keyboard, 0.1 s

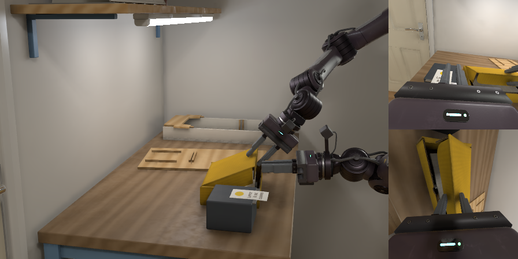R 174 403 1340, -64 76 11, -75 -65 13, 30. L 177 369 1145, -98 7 17, 17 -2 99, 13. Base. Camera 509, 0 23 97, 100 0 0

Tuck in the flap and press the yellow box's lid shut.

R> d3 f8 j3 x2 L> f1 w1
